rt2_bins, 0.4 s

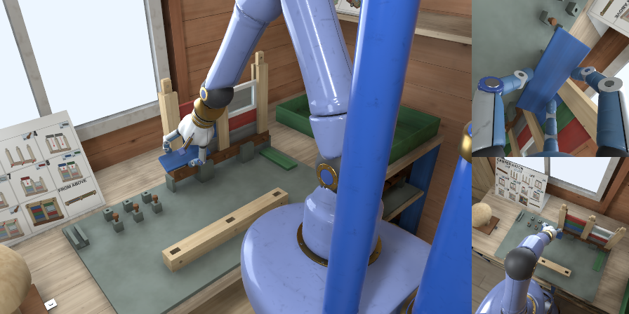R 539 48 975, 55 8 -83, 83 3 56, 63, tips 0 -36 148, 34 22 147, -35 22 147. Base. Camera -272 500 1519, 67 -52 -53, -63 -78 -3

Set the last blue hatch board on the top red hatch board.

0 148 100 185 134 73 125 169 128 128 128 128 128 128 128 128 128 128 128 128
